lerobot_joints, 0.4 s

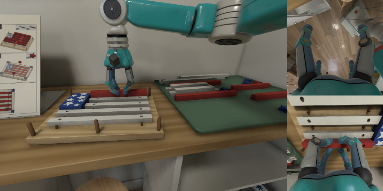R joints 64 49 -54 92 77 -97 42, 498 -239 50, -1 0 -100, 98 18 -1, 21, tips 0 -16 121, 18 0 122, 0 18 122, -18 0 122. L joints 73 69 -42 130 -73 106 -11, 333 248 203, 0 0 -100, 0 -100 0, 126, tips 0 73 123, 73 0 123, 0 -73 123, -73 0 123. Torso joints 436. Base. Head -38 24. Camera 150 -57 203, 72 -56 -41, -62 -79 0
{"right_j1.pos": 63.9, "right_j2.pos": 48.7, "right_j3.pos": -54.0, "right_j4.pos": 92.3, "right_j5.pos": 77.4, "right_j6.pos": -96.8, "right_j7.pos": 41.8, "right_grip.pos": 16, "right_thumb_x.pos": 0.0, "right_thumb_y.pos": -16.4, "right_thumb_z.pos": 121.3, "right_index_x.pos": 17.5, "right_index_y.pos": 0.0, "right_index_z.pos": 121.5, "right_middle_x.pos": 0.0, "right_middle_y.pos": 17.7, "right_middle_z.pos": 122.0, "right_ring_x.pos": -17.8, "right_ring_y.pos": 0.0, "right_ring_z.pos": 122.0, "left_j1.pos": 72.7, "left_j2.pos": 68.9, "left_j3.pos": -42.2, "left_j4.pos": 129.7, "left_j5.pos": -73.2, "left_j6.pos": 105.7, "left_j7.pos": -11.1, "left_grip.pos": 100, "left_thumb_x.pos": 0.0, "left_thumb_y.pos": 72.7, "left_thumb_z.pos": 123.1, "left_index_x.pos": 72.8, "left_index_y.pos": 0.0, "left_index_z.pos": 123.1, "left_middle_x.pos": 0.0, "left_middle_y.pos": -72.8, "left_middle_z.pos": 123.1, "left_ring_x.pos": -72.8, "left_ring_y.pos": 0.0, "left_ring_z.pos": 123.1, "t1.pos": 436.4, "forward.pos": 0.0, "left.pos": 0.0, "turn_left.pos": 0.0, "pan.pos": -38.0, "tilt.pos": 24.1}

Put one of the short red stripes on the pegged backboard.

{"right_j1.pos": 63.2, "right_j2.pos": 48.3, "right_j3.pos": -54.4, "right_j4.pos": 91.9, "right_j5.pos": 76.7, "right_j6.pos": -96.0, "right_j7.pos": 41.5, "right_grip.pos": 4, "right_thumb_x.pos": 0.0, "right_thumb_y.pos": 6.7, "right_thumb_z.pos": 106.3, "right_index_x.pos": -16.5, "right_index_y.pos": 3.0, "right_index_z.pos": 96.6, "right_middle_x.pos": 1.0, "right_middle_y.pos": -18.3, "right_middle_z.pos": 93.0, "right_ring_x.pos": 18.2, "right_ring_y.pos": 2.0, "right_ring_z.pos": 93.0, "left_j1.pos": 72.7, "left_j2.pos": 68.9, "left_j3.pos": -42.2, "left_j4.pos": 129.7, "left_j5.pos": -73.2, "left_j6.pos": 105.7, "left_j7.pos": -11.0, "left_grip.pos": 100, "left_thumb_x.pos": 0.0, "left_thumb_y.pos": 72.7, "left_thumb_z.pos": 123.1, "left_index_x.pos": 72.8, "left_index_y.pos": 0.0, "left_index_z.pos": 123.1, "left_middle_x.pos": 0.0, "left_middle_y.pos": -72.8, "left_middle_z.pos": 123.1, "left_ring_x.pos": -72.8, "left_ring_y.pos": 0.0, "left_ring_z.pos": 123.1, "t1.pos": 436.5, "forward.pos": 0.0, "left.pos": -0.1, "turn_left.pos": 0.0, "pan.pos": -37.9, "tilt.pos": 24.1}
